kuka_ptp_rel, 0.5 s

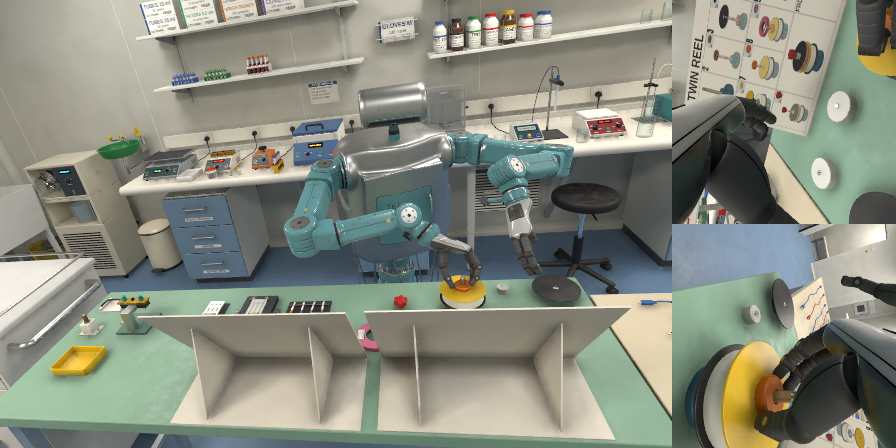R joints 89 31 -82 113 50 -55 2, 536 -5 83, 49 -4 -87, 21 98 7, 35, tips 15 19 124, 21 71 126, 4 67 125. L joints 98 37 -77 107 50 -80 21, 603 149 153, 30 37 -88, -78 62 0, 96, tips 15 27 115, 21 -120 115, 4 -120 117. Torso joints 226. Base. Camera 1305 -445 715, -88 15 -44, 24 96 -14

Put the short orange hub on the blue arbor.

R: PTP_REL {A1 0.04, A2 0.07, A3 0.03, A4 -0.10, A5 0.16, A6 0.09, A7 -0.18}
R: GRIP(50.6)
R: SET_thumb({thumb_x -0.1, thumb_y -11.8, thumb_z 0.2})
R: SET_index({index_x 0.3, index_y 11.2, index_z 0.2})
R: SET_middle({middle_x -0.1, middle_y 12.2, middle_z 0.0})
